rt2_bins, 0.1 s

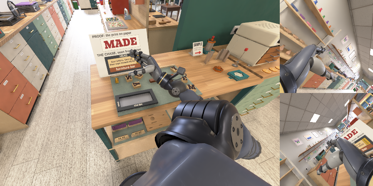R 401 -354 286, 74 66 11, 60 -72 34, 96, tips 15 -12 123, 21 106 124, 4 106 125, -13 107 122, -28 104 102. L 532 252 321, 90 -41 13, -35 -88 -33, 96, tips 15 12 123, 21 -106 124, 4 -106 125, -13 -107 122, -28 -104 102. Base. Head -49 47. Camera 102 -60 541, 45 -52 -73, -76 -65 0

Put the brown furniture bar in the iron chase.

0 128 128 128 128 128 128 0 128 128 128 126 128 128 128 118 128 128 124 129 128 128 128 128 128 128 128 128 128 0 128 128 128 128 128 128 128 128 128 128 128 128 128 128 128 128 128 128 128 128
